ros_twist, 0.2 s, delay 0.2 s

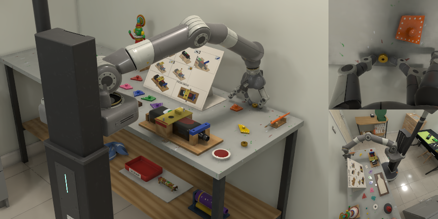R 795 -253 24, 20 -3 -98, 13 99 0, 34, tips 0 -30 175, 30 124 158, 0 27 177, -30 124 157. Base. Camera -968 -1132 950, 69 57 -45, 63 -78 -1

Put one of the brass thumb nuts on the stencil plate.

twist: {linear: {x: 0.000, y: 0.000, z: 0.000}, angular: {x: 0.00, y: 0.00, z: 0.00}}
gripper: {position: 0.028}
thumb: {thumb_x: 0.000, thumb_y: 0.010, thumb_z: -0.004}
index: {index_x: 0.000, index_y: 0.000, index_z: 0.000}
middle: {middle_x: 0.000, middle_y: -0.008, middle_z: 0.000}
ring: {ring_x: 0.000, ring_y: 0.000, ring_z: 0.000}
cmd_vel: {linear: {x: 0.000, y: 0.000}, angular: {z: 0.00}}
